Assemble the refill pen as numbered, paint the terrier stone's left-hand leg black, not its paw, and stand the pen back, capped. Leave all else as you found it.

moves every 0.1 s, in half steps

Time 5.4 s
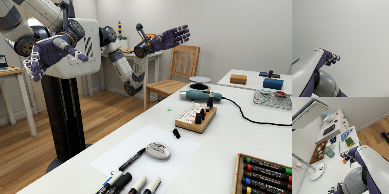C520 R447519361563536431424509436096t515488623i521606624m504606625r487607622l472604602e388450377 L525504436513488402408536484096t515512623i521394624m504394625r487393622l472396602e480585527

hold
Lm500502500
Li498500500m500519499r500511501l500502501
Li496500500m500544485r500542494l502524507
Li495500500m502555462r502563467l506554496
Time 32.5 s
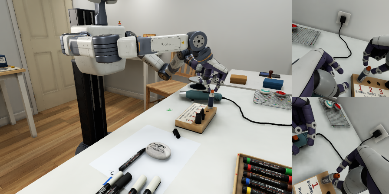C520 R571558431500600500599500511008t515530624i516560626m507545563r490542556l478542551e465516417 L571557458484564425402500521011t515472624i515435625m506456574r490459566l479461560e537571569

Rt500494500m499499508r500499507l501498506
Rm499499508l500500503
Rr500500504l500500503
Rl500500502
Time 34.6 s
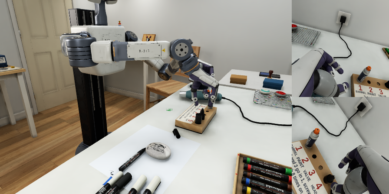C520 R554564406501600500600499494022t515521624i515573626m506543574r490540566l479539560e447517405 L570557458484564425402500521011t515472624i515435625m506456574r490459566l479461560e537571569

R500526500
R500550500
R499562499
R499550499t500504501i500494500
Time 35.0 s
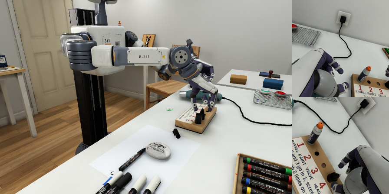C520 R554571406500600500600500494022t515521624i515573626m506543574r490540566l479539560e447521405 L571557458484564425402500521011t515472624i515435625m506456574r490459566l479461560e537571569

R500534500
R499524501t500504500i500494500
R500512500t500506500i500494500
R500506500t500506500i500494500
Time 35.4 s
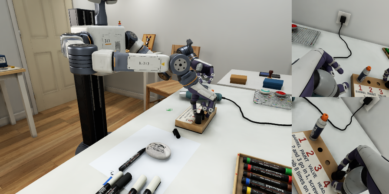C520 R554576406500600500600500494015t515525625i515567626m506543574r490540566l479539560e447523405 L570557458484564425402500521011t515472624i515435625m506456574r490459566l479461560e537571569

Rt500505500i500494500
hold
Rt500506498i501492498m500500499r500500499l500500499
Rt501513496i502487495m500500497r500500497l501500497
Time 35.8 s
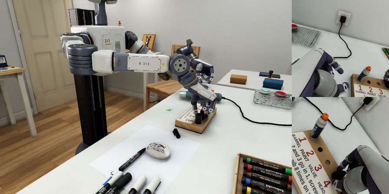C520 R554576406501600500600500494009t515529625i515563626m506543574r490540566l479539560e447523405 L570557458484564425402500521011t515472624i515435625m506456574r490459566l479461560e537571569

Rt502518494i503482493
Rt501516495i502486495m500500497r500500497l501501497
Rt501510498i501492498m500500497r500500497l501500497
Rt500508498i501494498m500500497r500500497l500500498
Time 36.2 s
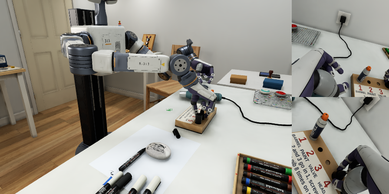C520 R554576406500600500600500494008t515530624i515562625m506544571r490540562l479539556e447523405 L571557458484564425402500521011t515472624i515435625m506456574r490459566l479461560e537571569

Rm500500497r500500497l500500498
R500498500m500500497r500500497l500501498
R500494500t501508498m500500497
R500482500
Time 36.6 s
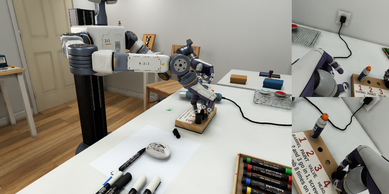C520 R554576406500600500600500494008t515530624i515562625m506544567r491540559l479540553e447523405 L571557458484564425402500521011t515472624i515435625m506456574r490459566l479461560e537571569

R501466501500498500500t501507498i501492498m500500497r499501499l500501499
R506446509500486500500
R513424521499468501500
R521412533499452501500m500501499r500501499e534468517
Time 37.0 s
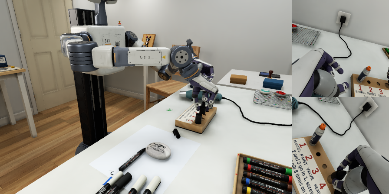C520 R554567407500600500600500502009t515529624i515562625m506544564r490541558l479541552e448520405 L570557458484564425402500521011t515472624i515435625m506456574r490459566l479461560e537571569

R525410540500444500500e544466524 Le500500500
R528424545497444497500
R532444555493444493500
R536470565486446489500
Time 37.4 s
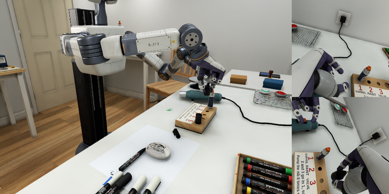C520 R560553416502600498593499537009t515529624i515562625m506545563r490542557l479541552e457515410 L570557458484564425402500521011t515472624i515435625m506456574r490459566l479461560e537571569

R539488571483448486500
R539500571485452484500
R536508565486458486500
R528512548489468489500
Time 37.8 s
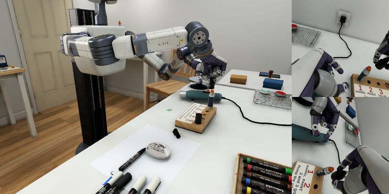C520 R566551427512599491579496561009t515529624i515562625m506545563r490542557l479541552e464517416 L571557458484564425402500521011t515472624i515435625m506456574r490459566l479461560e537571569

R515514527493482493500
R504516507
R499518501
R500514500
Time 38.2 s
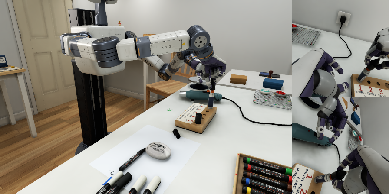C520 R569554432517598489571496570009t515529624i515562625m506545563r490542557l479541552e466519417 L570557458484564425402500521011t515472624i515435625m506456574r490459566l479461560e537571569

R500508500
hold
hold
hold
R499502501500500497500
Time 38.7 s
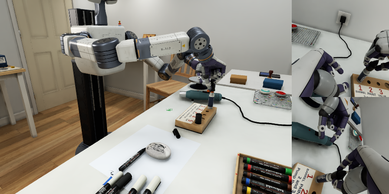C520 R569555432517598489572496570009t515529624i515562625m506545563r490542557l479541552e465520417 L570557458484564425402500521011t515472624i515435625m506456574r490459566l479461560e537571569

R496504501501500496500
R496508501e487498490
R497506500500500497500e493496493
R501504499e501496499
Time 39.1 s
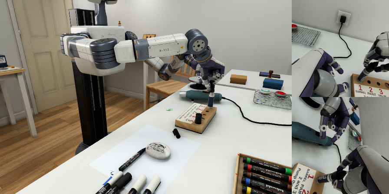C520 R569556432519598489571494570009t515529624i515562625m506545563r490542557l479541552e464520416 L570558458484564425402500521011t515472624i515435625m506456574r490459566l479461560e537571569

R504500499500500500500e507502504
R504502499503500503500
R504502499504500507500
R504504496507500513500
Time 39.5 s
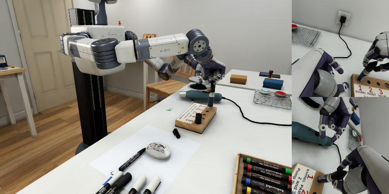C520 R569557432518598490571494570009t515529624i515562625m506545563r490542557l479541552e465520417 L570557458484564425402500521011t515472624i515435625m506456574r490459566l479461560e536571569

R507502496510500516500
R507504496511500517500
R506504497511500517500t501509498i502491498r500501499l500501499
R504506496511500517500t501511497i502489497
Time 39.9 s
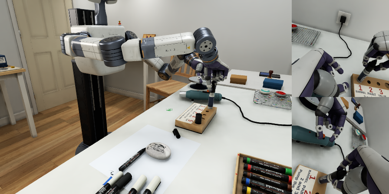C520 R570557431509600496572496569009t515529624i515562625m506545563r490542557l479541552e471519423 L570557458484564425402500521011t515472624i515435625m506456574r490459566l479461560e536571569

R503508497510500516500t501513497i502487496r500501499
Rt501514496i502486495
Rt501516495i502484494
Ri502484494
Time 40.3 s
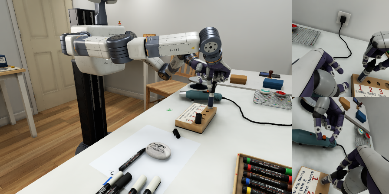C520 R570557431501600501572499569008t515530624i516562625m506545563r490543556l478542551e476517429 L570557458484564425402500521011t515472624i515435625m506456574r490459566l479461560e536571569

Rm500500499
hold
hold
R501496499
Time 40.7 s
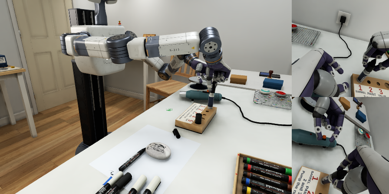C520 R570557431501600501572499569008t515530624i515562625m506545562r490543556l478542551e476517429 L570557458484564425402500521011t515472624i515435625m506456574r490459566l479461560e536571569

R501488499
R500488500
Rt501511497i502489497
R500496500t501507498i501493498
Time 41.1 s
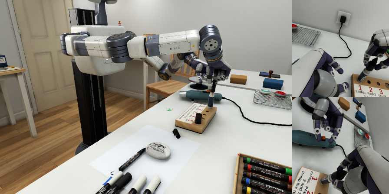C520 R570555431501600501572499569008t515530624i516562625m506545562r490543556l478542551e476516429 L570557458484564425402500521011t515472624i515435625m506456574r490459566l479461560e536571569

Rm500500501
hold
hold
R497502503493500487500
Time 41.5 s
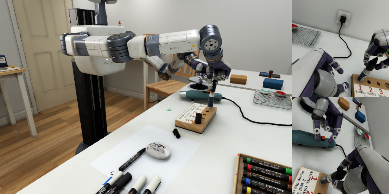C520 R570555431501600501572499569009t515530624i515562625m506545563r490543556l478542551e476516429 L571557458484564425402500521011t515472624i515435625m506456574r490459566l479461560e536571569

R491504506486500474500
R484506507482500465500e419524415
R484506507486498469500
R491506506490498482500
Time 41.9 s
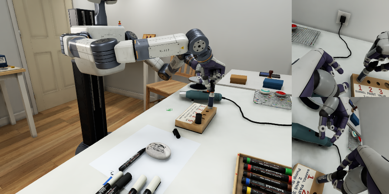C520 R569556432520598491571492570009t515530624i515562625m506545563r490543556l478542551e464520416 L570557458484564425402500521011t515472624i515435625m506456574r490459566l479461560e537571569

hold
R504504501500500500500
R504502499
R503500497504500504500
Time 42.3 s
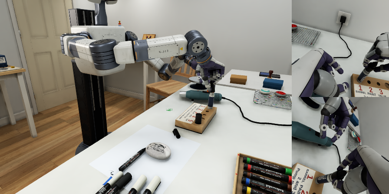C520 R569557432521597490571492570009t515530624i515562625m506545563r490543556l478542551e463521416 L571557458484564425402500521011t515472624i515435625m506456574r490459566l479461560e537571569

R506500497506500509500
R507502496510500513500
R507504496511500517500
R504504496513500518500
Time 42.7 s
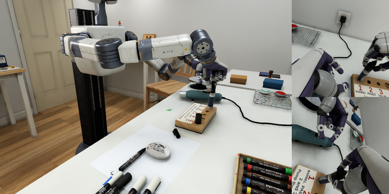C520 R570557431513599496571494570009t515530624i515562625m506545563r490543556l478542551e468520419 L571557458484564425402500521011t515472624i515435625m506456574r490459566l479461560e537571569

R503502497511500517500
R503502497510502516500
R504502499507502513500
R503502500
